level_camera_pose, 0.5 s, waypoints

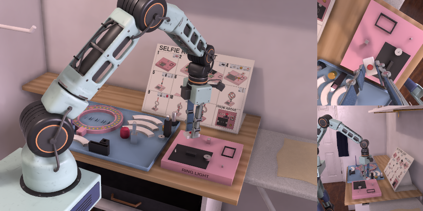R 152 656 1118, -1 100 0, 39 0 -92, 31. Base. Camera 754, 2 45 89, 100 -5 0
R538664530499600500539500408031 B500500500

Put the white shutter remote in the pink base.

R567665522500600500590500456000
